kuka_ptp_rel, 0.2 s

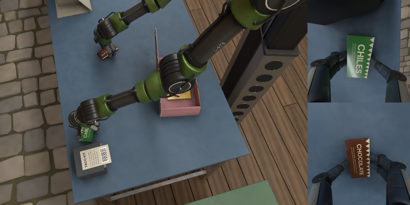R joints -20 23 42 -45 -55 -92, 582 -108 17, 0 0 -100, -71 70 0, 45, tips 0 -30 145, 12 32 146, -12 32 146. L joints 12 22 45 20 -29 152, 615 317 18, 0 0 -100, 100 -4 0, 49, tips 0 33 145, 12 -34 146, -12 -34 146. Torso joints 807. Base. Camera 304 684 1105, 2 -43 -90, -100 -5 0

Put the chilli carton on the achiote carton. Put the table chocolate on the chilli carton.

R: PTP_REL {A1 -0.11, A2 -1.80, A3 5.80, A4 1.83, A5 -3.32, A6 -2.89}
R: GRIP(29.7)
R: SET_thumb({thumb_x 0.0, thumb_y 1.9, thumb_z -0.6})
R: SET_index({index_x 0.0, index_y -0.9, index_z -0.6})
R: SET_middle({middle_x 0.0, middle_y -2.3, middle_z -1.2})
L: PTP_REL {A1 -0.12, A2 -1.67, A3 5.36, A4 -2.07, A5 -3.46, A6 2.45}
L: GRIP(34.3)
L: SET_thumb({thumb_x 0.0, thumb_y -1.1, thumb_z 0.3})
L: SET_index({index_x 0.0, index_y 2.3, index_z -0.2})
L: SET_middle({middle_x 0.0, middle_y 1.6, middle_z -0.3})
